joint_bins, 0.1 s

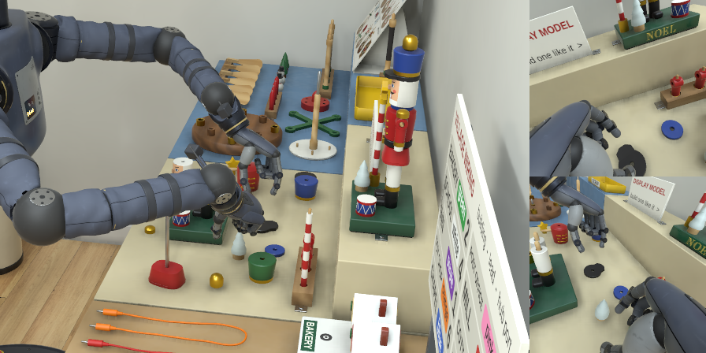R joints 65 50 -67 87 103 -58 -6, 564 -170 99, -27 33 -90, 77 64 0, 26, tips 15 18 124, 15 76 125, 6 43 73, -10 41 63, -22 40 56. L joints 81 31 -91 96 49 -57 87, 616 32 97, 2 -36 -93, -100 -6 0, 26, tips 15 -18 124, 15 -75 126, 6 -44 74, -10 -40 66, -22 -39 60. Torso joints 649. Base. Camera 668 -1728 953, -2 90 -42, 100 5 5

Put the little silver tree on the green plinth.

126 146 129 146 124 135 144 70 128 128 128 128 128 128 128 128 128 128 128 128 128 128 128 125 118 127 126 121 123 141 70 128 128 128 128 128 128 128 128 128 128 128 128 128 128 128 128 128 128 128
